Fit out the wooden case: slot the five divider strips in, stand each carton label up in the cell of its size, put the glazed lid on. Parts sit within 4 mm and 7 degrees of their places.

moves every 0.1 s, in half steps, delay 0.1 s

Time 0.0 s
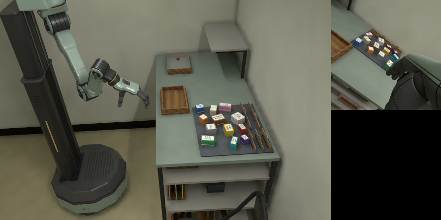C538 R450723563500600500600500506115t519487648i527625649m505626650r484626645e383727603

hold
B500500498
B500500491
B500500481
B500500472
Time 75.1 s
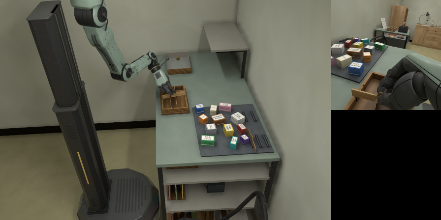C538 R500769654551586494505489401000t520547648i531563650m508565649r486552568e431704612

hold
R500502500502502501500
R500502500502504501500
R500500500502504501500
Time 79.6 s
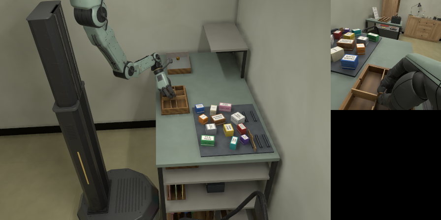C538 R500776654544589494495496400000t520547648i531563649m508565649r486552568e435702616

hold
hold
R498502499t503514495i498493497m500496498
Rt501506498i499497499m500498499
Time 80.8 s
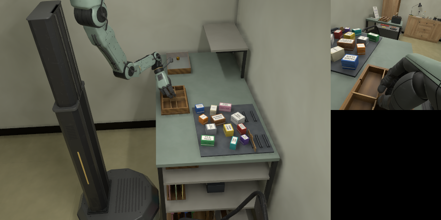C538 R501771654543590496497497400009t519541649i531569650m508570650r486551569e434704612

R570464434497470507500r500498508
R586474419495464509500r500499505
R592478415493460508500r500500504
R592480415493460508500
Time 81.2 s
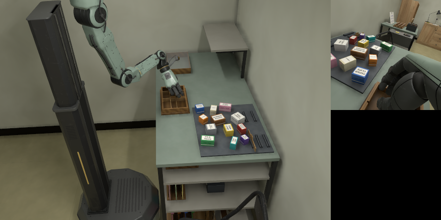C538 R514765641538593502517495402016t519539649i531573650m508574650r486548577e432707601

R592478415493460506500
R593478418492460505500
R591480417490462505500
R591478417490462503500
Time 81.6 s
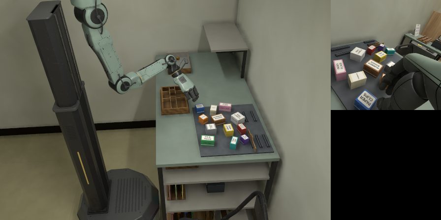C538 R534760623529595508546493412016t519539649i531573650m508574650r486549580e432709591

R591478417490460503500
R593478418490460503500
R594478416490462503500
R592478415489462502500
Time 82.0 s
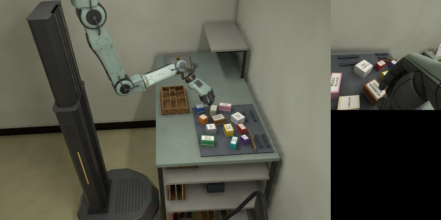C538 R556755602521597509573490433016t519539649i531573650m508574650r486549580e439708585

R593478418489462500500
R592478420489462500500
R591478417487462499500
R591478417488462498500
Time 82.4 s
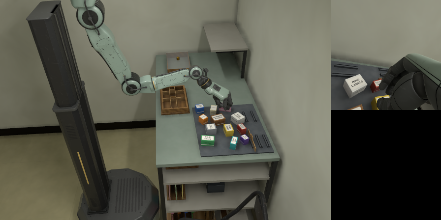C538 R576750584517598506590488458016t519539649i531573650m508574650r486549580e454704581

R591478417490462498500
R591478419488462498500
R585478423489464496500
R576480430491468495500
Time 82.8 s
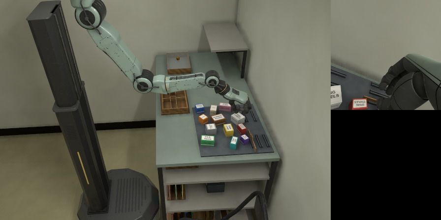C538 R593747568515599503598485483016t519539649i531573650m508574650r486549580e468697574

R557484445495476496500
R540488462497484497500
R520494482497492497500
R507498494
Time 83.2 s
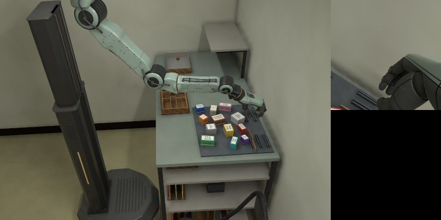C538 R606743556517599501599483503016t519539649i531573650m508574650r486549580e482685565

hold
R500498500500500500500
hold
R500500500
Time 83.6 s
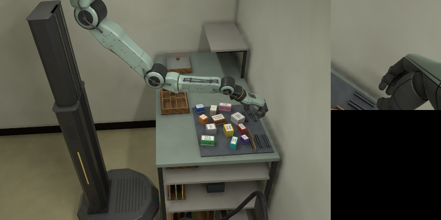C538 R606743555518598501598482505016t519539649i531573650m508574650r486549580e483685565

R500508500e500508500
R499520502e500522500
R499534502e500536500
R500546500e500540500
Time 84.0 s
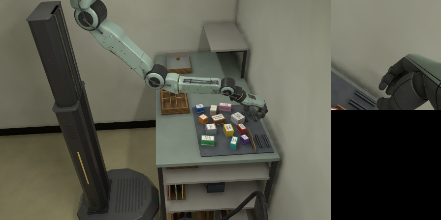C538 R606746555517598501598482504016t519539649i531573650m508574650r486549580e483689565

R500552500e502540501
R501544498e500540500
R500540500e500540500
R500540500e500538500
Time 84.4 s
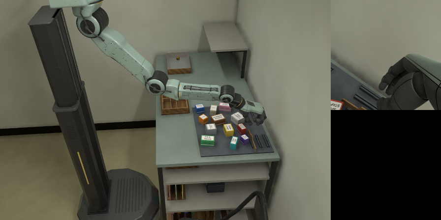C538 R606757555517598501598483504016t519539649i531573650m508574650r486549580e483698565

R500538500e500538500
R500536500e500540500
R500538500e500540500
R500538500e500540500
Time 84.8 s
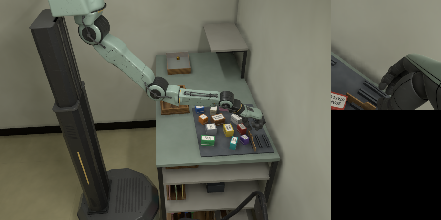C538 R606765555517598501598482504016t519539649i531573650m508574650r486549580e483704565

R500536500e500540500
R500528500e500540500
R500516500e500530500
hold
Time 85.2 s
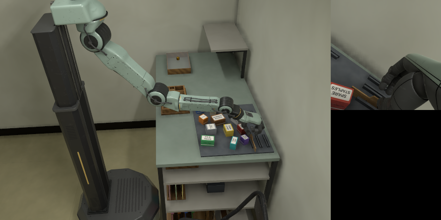C538 R606772555517598501598483504016t519539649i531573650m508574650r486549580e483713565

hold
hold
hold
R499502502
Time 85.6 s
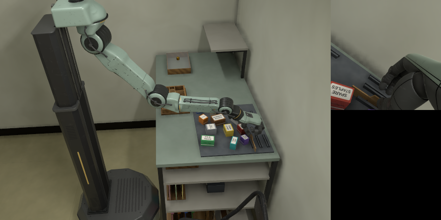C538 R606773555518598501598482504016t519539649i531573650m508574650r486549580e483715565

R499512502t500504500i500497500m500496500
R499524502t500505500i500496500m500495500
R502526501t500505500i500496500
R502522501t500505500i500496500m500495500
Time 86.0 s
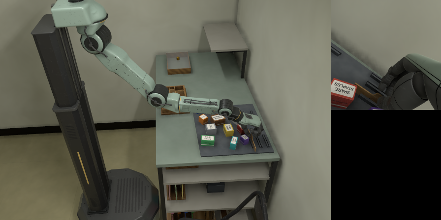C538 R606776555517598501598483504009t519542649i531570650m508570650r486549580e483715565

R500512500t500504500i500496500m500495500
Rt500504500i500495500m500495500
Ri500495500m500498500
Rt500501500i500497500
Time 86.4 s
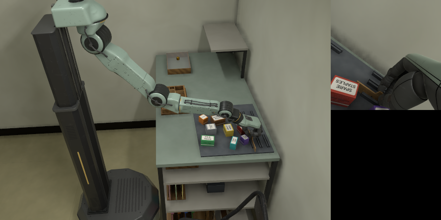C538 R607778555518598501598482505001t519546649i531565650m508565650r486549580e484714565

Rt501507498i499499499m500497498r500500499
Rt501513496i498496498m499494497r500500496
Rt502517494i498494497m499493496
R500498500t502515494r500500496
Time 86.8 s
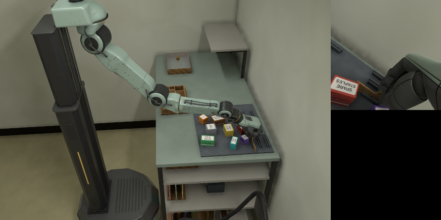C538 R606778555517598501598483504000t519547649i530565650m508565650r486549577e483714565

R500484500t502515494i499493497m499492496r500500497
R500466500r500500497
R500450500r500501497
R496442505500498500500m500492497r500501497
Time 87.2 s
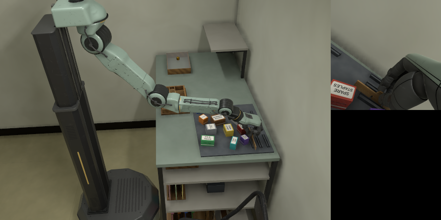C538 R606772555518598501598482504000t519548648i531565649m507565649r486549573e482715565

R477446521499490502500
R454458538499480502500r500501497
R433478554499472502500
R420494564499466502500
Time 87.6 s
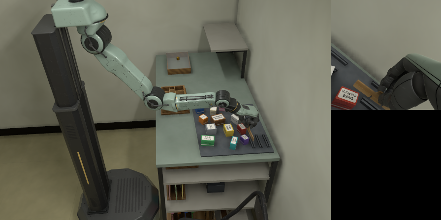C538 R597762563517599502597483518000t520547648i531565649m508564650r486551569e475721567

R417502567501464503500t501515495r500501498
R417502567500462504500
R416504569499462504500
R416502569499464502500
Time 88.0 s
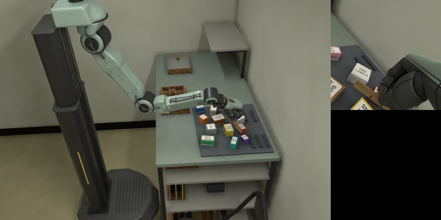C538 R579762578515599505589484544000t519547648i531565649m508564650r486551567e463729571

R416502569501464503500
R416502569500462504500
R416502569500462504500
R418502569499464502500
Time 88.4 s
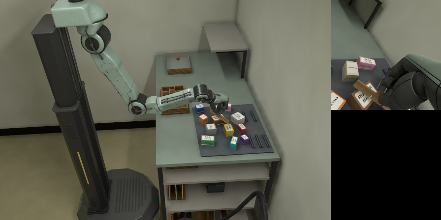C538 R561762594512599508574486566000t519547648i531565649m508564650r486551567e453734574

R418502569499464502500
R416502569499462504500
R416502569499464504500
R416502569501464503500
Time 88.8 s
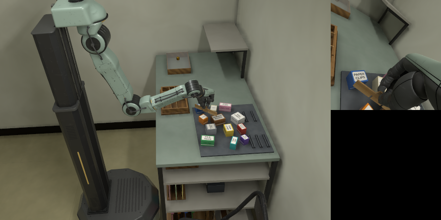C538 R545762607510599509556487582000t519547648i531565649m508564650r486551567e446737577

R416502569501462503500
R416502569499462502500
R416502569499464502500
R418502569499464502500
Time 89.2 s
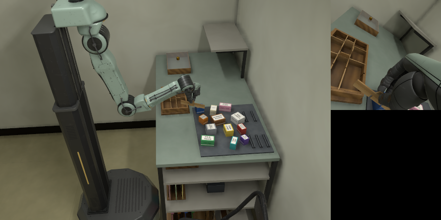C538 R524762624506599510528489595000t519548648i531565649m508564650r486551567e437739580

R417502571499464502500
R418502569499464502500
R423504563499466502500
R435510554502472501500
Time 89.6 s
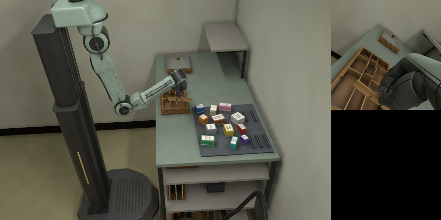C538 R506763639504599509502491600000t519548648i531565649m508564650r486551567e432740582

R459522534502482501500
R484532513
R497524503
hold
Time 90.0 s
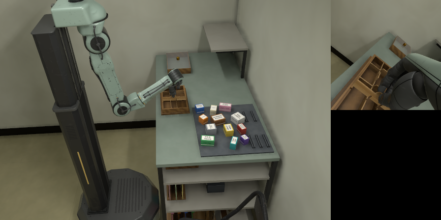C538 R501768644503599510495490599000t519548648i531565649m508564650r486551567e429740582

hold
hold
R500500500501498498500
R500500500500498496500
R498500499500500496500
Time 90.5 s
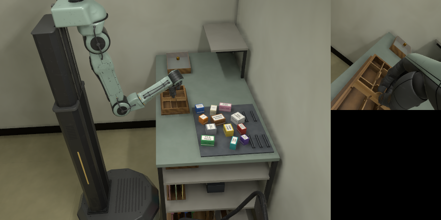C538 R501768644503599510494490599000t519548648i531565649m508564650r486551567e428740582

R496500499500500496500
R498500499500498496500
R498500499500498496500
R498500499502500494500
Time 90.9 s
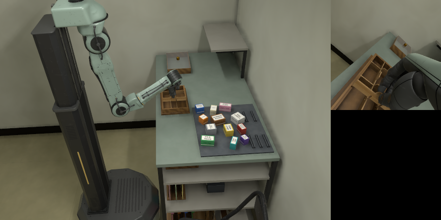C538 R501768644507599510493491599000t519548648i531565649m508564650r486551567e427741582

R498500499502500494500
R500500500
hold
hold
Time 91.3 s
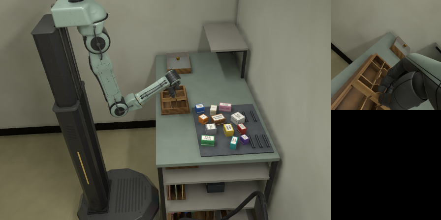C538 R501768644510599511492490599000t519548648i531565649m508564650r486551567e425741581

R500502500
R498504499
R498506499
hold
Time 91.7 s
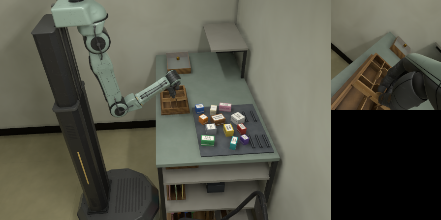C538 R500769644510599511492490599000t519548648i531565649m508564650r486551567e425741581

R500504500i499494498m499491495
R498504499
R498504499
R498506499
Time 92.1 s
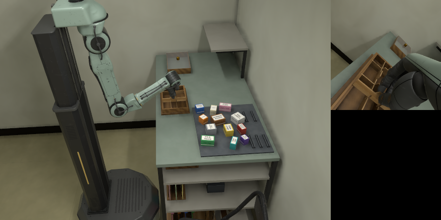C538 R500769644510599511492490599000t519548648i531565649m508564650r486551567e425741581

R500508500
R500510500
hold
hold
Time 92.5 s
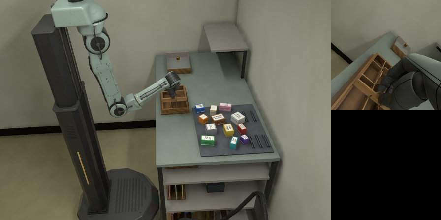C538 R500770644510599511492490599000t519548648i531565649m508564649r486551567e424741581

hold
R500502500
R500496500
R501494503498500499500
R501494503496500499500
R500496500
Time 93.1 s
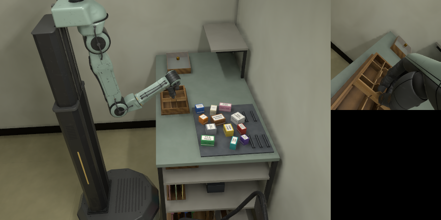C538 R500769644510599509492491599000t519548648i531565650m508564649r486551567e425741581

hold
hold
R500500500501498498500
R500498500501496498500
hold
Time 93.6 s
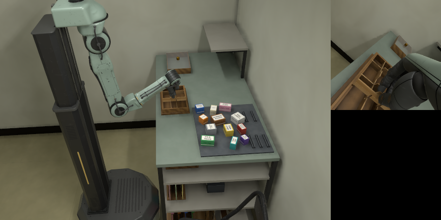C538 R500769644511599510491491599000t519548648i531565650m508564649r486551567e425741581

R501500498499498497500
hold
hold
hold
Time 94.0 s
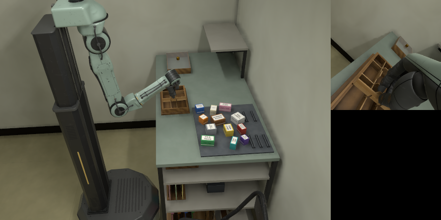C538 R501768643512599509490492599000t519548648i531565650m508564649r486551567e425741581

R499502502
R499504502
R498504499
R498504499
R498504499
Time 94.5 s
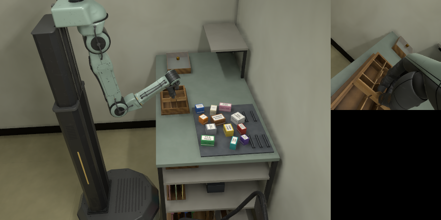C538 R500769644512599509490492599000t519548648i531565650m508564649r486551567e425741581

R498504499
R500504500
R500504500
R500504500
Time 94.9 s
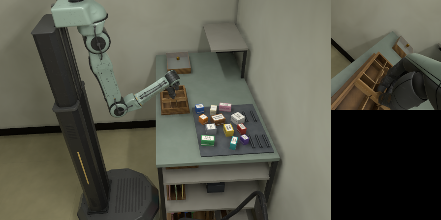C538 R500770644512599509490492599000t519548648i531565650m508564649r486551567e424741581

R500504500
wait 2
R500500500
Rt502515495i498493497m499492496
hold
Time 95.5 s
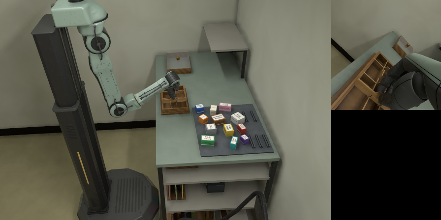C538 R500771644512599509490492599000t519548648i531565650m508564649r486551567e424741581

hold
R500510500499500502500
R502520501500500504500
R502522501500500504500
